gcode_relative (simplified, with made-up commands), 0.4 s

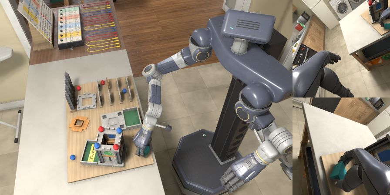R 514 50 43, 0 0 -100, 84 55 0, 40, tips 15 19 124, 24 74 125, 6 74 125, -9 40 59, -21 40 54. L 275 411 279, 0 0 -100, -100 0 0, 96, tips 15 12 123, 21 -106 124, 4 -106 125, -13 -107 122, -28 -104 102. Base. Camera 712 653 1219, -22 -60 -77, -92 38 -3

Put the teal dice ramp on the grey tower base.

T1 G91 G1 X1.3 Y-1.9 Z60.5 A0.0 B0.0 C-1.0 S25.2
T1 M100 (ring) -0.9 0.8 -2.1
T1 M100 (little) -0.6 1.7 -3.0
